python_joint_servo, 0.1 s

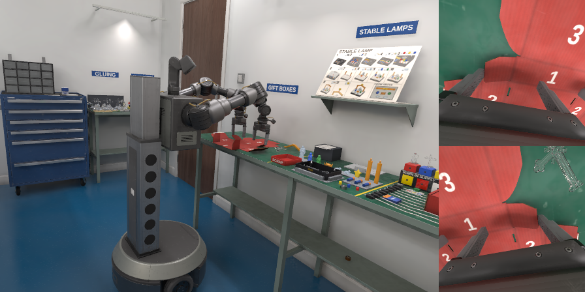R joints 112 3 -124 63 -67 36 -28, 639 -105 45, 0 6 -100, -2 -100 -6, 104. L joints 113 4 -126 65 -64 37 -28, 639 116 44, 0 -7 -100, 0 -100 7, 110. Torso joints 550. Base. Camera -667 -1408 418, 58 78 -23, 81 -58 7
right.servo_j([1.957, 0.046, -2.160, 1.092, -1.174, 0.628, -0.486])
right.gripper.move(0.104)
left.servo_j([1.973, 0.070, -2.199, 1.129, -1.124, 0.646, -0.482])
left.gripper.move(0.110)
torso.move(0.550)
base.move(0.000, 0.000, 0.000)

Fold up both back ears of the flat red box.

right.servo_j([1.950, 0.089, -2.099, 1.094, -1.128, 0.653, -0.483])
right.gripper.move(0.080)
left.servo_j([1.966, 0.119, -2.135, 1.136, -1.077, 0.664, -0.476])
left.gripper.move(0.080)
torso.move(0.549)
